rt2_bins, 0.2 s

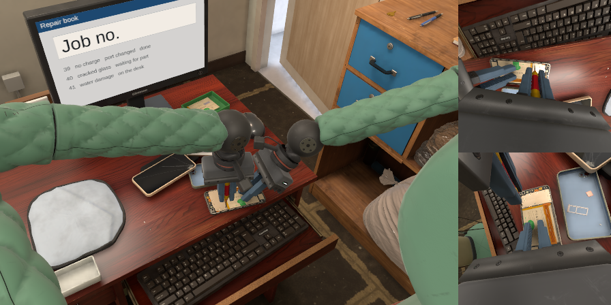R 608 -194 21, 15 66 -74, 97 -22 0, 13. L 603 -134 58, 0 0 -100, 37 93 0, 13. Base. Camera 95 211 824, 58 -40 -71, -53 -85 4

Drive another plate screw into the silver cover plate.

0 128 128 128 128 128 128 224 127 128 127 128 127 44 255 128 128 128
